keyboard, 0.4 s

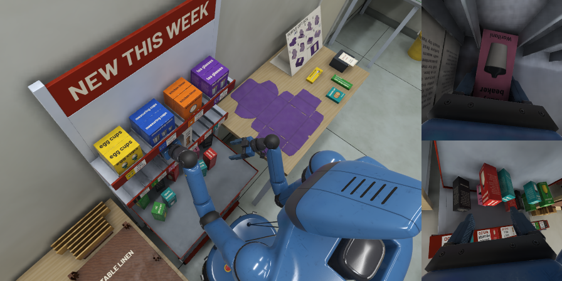R 202 1251 634, -76 64 9, -12 0 -99, 79. L -171 1106 598, -67 44 60, -67 0 -74, 60. Base. Camera 2160, 6 87 48, 100 -7 0

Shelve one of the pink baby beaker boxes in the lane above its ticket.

L> a1 f8 z14
